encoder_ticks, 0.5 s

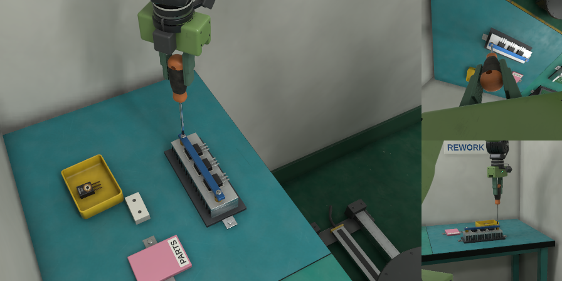R joints 5 29 106 0 44 -79, 792 -59 222, 0 0 -100, -96 27 0, 31. Torso joints 599. Base. Camera 625 533 769, 12 -64 -76, -99 -17 -1
2101,2381,3256,2049,2553,1147,31,599,0,0,2048

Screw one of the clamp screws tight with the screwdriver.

2101,2386,3257,2050,2549,751,1,599,0,0,2048
